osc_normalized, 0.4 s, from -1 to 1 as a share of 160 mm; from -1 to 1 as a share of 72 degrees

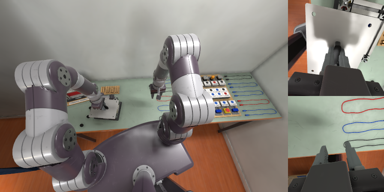R 328 -260 205, 0 1 -100, -25 -97 -1, 44. L 393 107 194, 0 1 -100, 88 -47 0, 14. Base. Camera 4 -27 888, 45 -19 -87, -39 -92 0

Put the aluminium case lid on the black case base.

[-0.002, 0.001, 0.001, 0.000, 0.000, 0.000, 0.06, 0.110, -0.001, -0.021, 0.000, 0.000, 0.000, 0.85, 0.000, 0.000, 0.000]
